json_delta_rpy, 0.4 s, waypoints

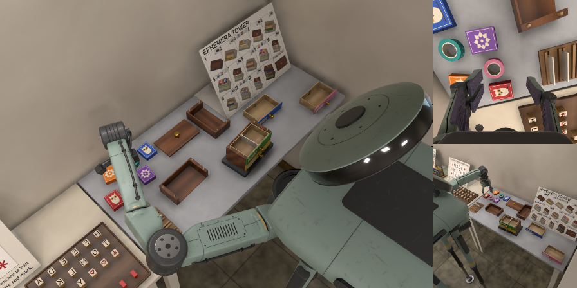R 710 197 897, 0 -1 -100, -95 30 0, 74. Base. Camera 56 503 2005, 39 -44 -81, -74 -67 0

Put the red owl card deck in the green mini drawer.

{"arm": {"position": {"x": 28.4, "y": 60.0, "z": -20.4}, "rotation": {"roll": 0.3, "pitch": -0.4, "yaw": 10.1}}, "base": {"forward": 0.0, "left": -0.2, "turn_left": 0.0}}
